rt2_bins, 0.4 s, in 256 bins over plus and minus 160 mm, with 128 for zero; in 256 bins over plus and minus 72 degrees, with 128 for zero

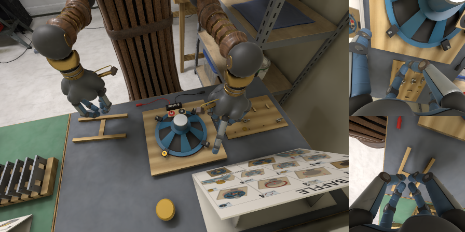R 381 -313 103, 0 0 -100, 76 -64 0, 17, tips 0 -18 179, 18 0 179, 0 18 178, -18 0 179. L 609 101 70, 0 0 -100, -67 -75 0, 0, tips 0 9 179, 121 0 174, 0 -8 179, -128 0 171. Base. Camera 860 -173 621, -53 18 -83, 39 92 -4

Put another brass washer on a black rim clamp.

0 128 127 128 128 128 128 233 128 128 128 128 128 128 128 128 128 128 128 128 159 73 144 129 128 87 255 128 128 128 128 128 128 128 128 128 135 128 131 128 128 128
